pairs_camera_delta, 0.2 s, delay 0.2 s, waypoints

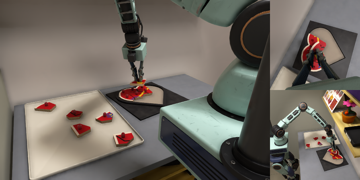R 17 -64 977, 12 71 69, 94 14 -32, 12. Base. Camera 1227, 2 -91 -41

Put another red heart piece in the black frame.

position x=+52 y=-13 z=+59 rotation rx=+0.0 ry=+29.0 rz=+13.0 grip=-6 | base forward=+1 left=+0 turn_left=+0.0
